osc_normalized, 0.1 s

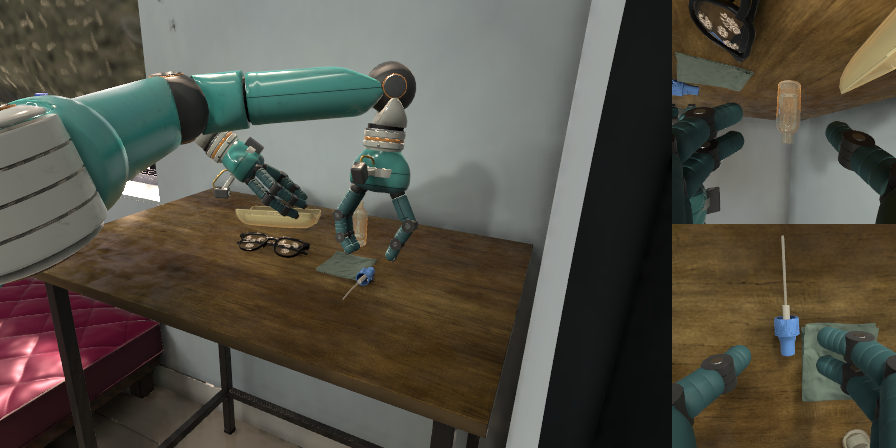R 543 -333 58, -15 1 -99, 0 100 1, 47, tips 0 -33 145, 12 32 147, -12 32 147. L 619 -155 84, 33 -74 -59, 91 41 -1, 60, tips 0 39 146, 12 -37 147, -12 -37 147. Camera -61 -568 323, 85 41 -34, 45 -89 3

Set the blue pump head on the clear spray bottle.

[-0.012, 0.003, -0.051, 0.000, 0.000, 0.000, 0.38, 0.000, 0.011, 0.000, 0.000, -0.010, 0.000, 0.000, -0.013, 0.000, 0.000, 0.000, 0.000, 0.000, 0.000, 0.000, 0.05, 0.000, 0.000, 0.000, 0.000, 0.000, 0.000, 0.000, 0.000, 0.000]
